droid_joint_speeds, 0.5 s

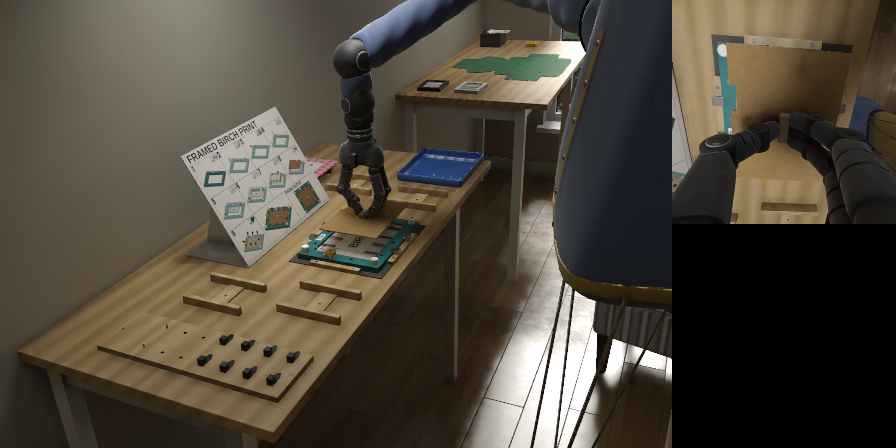R joints 101 66 -121 118 -70 -5 -28, 596 -443 91, -1 0 -100, -98 20 1, 8, tips 0 -16 176, 15 15 178, -15 14 178. Torso joints 817. Base. Camera 228 1042 773, 26 -87 -43, -96 -26 -6

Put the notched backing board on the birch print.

[-0.09, -0.07, 0.02, -0.05, 0.06, -0.04, 0.01, 1.00, 0.000, 0.000, 0.000, 0.000, 0.000, 0.000, 0.000, 0.000, 0.000, 0.003, 0.000, 0.000, 0.000]
